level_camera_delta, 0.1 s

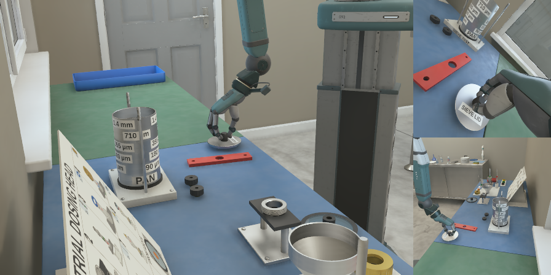R 37 457 1314, 0 100 0, -97 0 -25, 14, tips 15 33 124, 21 62 125, 4 62 124. Base. Camera 494, -1 33 94, 100 4 0

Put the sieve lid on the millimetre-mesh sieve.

R490474487500497500486t502515495i499488496m500497499 B500500500
